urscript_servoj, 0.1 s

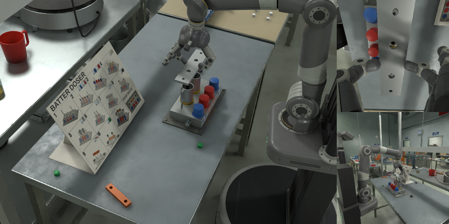R joints 9 1 4 101 -28 93 -20, 499 -33 1025, 0 0 -100, 98 -22 0, 46, tips 0 -37 159, 30 100 174, 0 32 161, -30 95 176. Torso joints 574. Base. Camera 352 1274 2017, 13 -71 -69, -98 -20 3
servoj([0.1556, 0.0169, 0.0780, 1.7662, -0.4807, 1.6189, -0.3432])
rq_move(178)
set_thumb([0.000, -0.037, 0.159])
set_index([0.030, 0.100, 0.174])
set_middle([0.000, 0.032, 0.161])
set_ring([-0.030, 0.095, 0.176])
set_torso([0.574])
set_base([0.000, 0.000, 0.0000])

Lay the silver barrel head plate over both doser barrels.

servoj([0.1553, 0.0185, 0.0774, 1.7862, -0.4692, 1.5908, -0.3322])
rq_move(203)
set_thumb([0.000, -0.024, 0.153])
set_middle([0.000, 0.012, 0.152])
